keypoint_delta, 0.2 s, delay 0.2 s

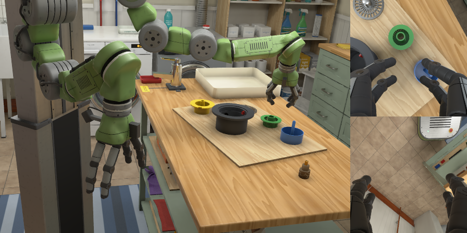R -103 477 790, 0 100 0, 45 0 89, 126, tips 18 -74 147, 18 74 147, -18 74 147, -18 -74 147. L 440 534 1488, 9 94 33, 96 1 -29, 44, tips 18 30 147, 18 -30 147, -18 -30 147, -18 30 147. Base. Camera 696, 2 39 92, 100 -5 0

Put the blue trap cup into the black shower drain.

R500500500 L544541485525500451550501509t500501500i500500500m500500500r500500500
